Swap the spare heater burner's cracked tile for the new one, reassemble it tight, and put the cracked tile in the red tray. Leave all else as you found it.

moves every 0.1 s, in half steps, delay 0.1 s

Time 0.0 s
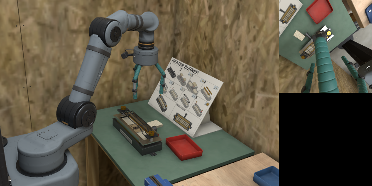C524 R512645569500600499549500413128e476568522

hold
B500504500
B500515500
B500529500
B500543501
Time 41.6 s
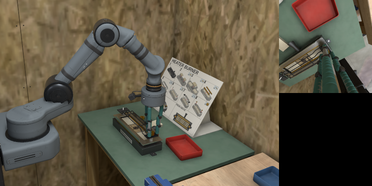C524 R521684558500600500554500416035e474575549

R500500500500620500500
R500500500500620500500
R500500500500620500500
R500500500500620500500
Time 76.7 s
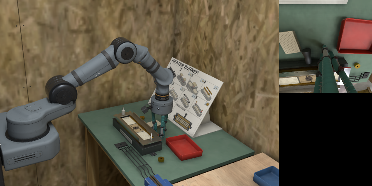C524 R533706584500600500594500466028e489596563

R489422508e469462500
R476410518
R457414533
R441428546
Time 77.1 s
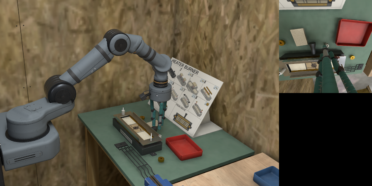C524 R529689586501600501594500466028e483588563

R429444556
R421460560
R416476565
R414488567
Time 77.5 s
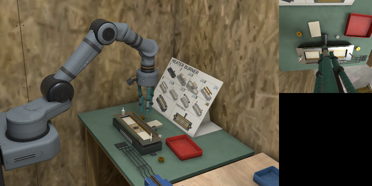C524 R514677598501600501594499466028e470579567

R416498565
R417506564
R426516558
R437524550
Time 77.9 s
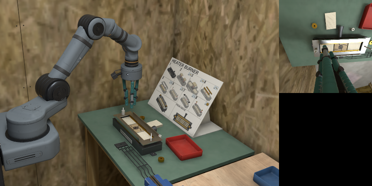C524 R495678612501600500594500466028e458576574

R459530532
R479528515
R493518504
hold
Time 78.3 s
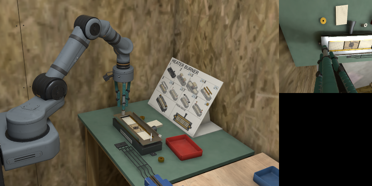C524 R487683618500600500594500467028e453578580

hold
hold
hold
R503512500
R503524500
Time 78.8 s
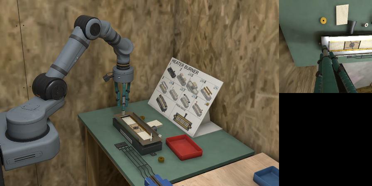C524 R488684618500600500594500466028e453578580

R501532501
R501532501500500500472
R500524500
R500512500
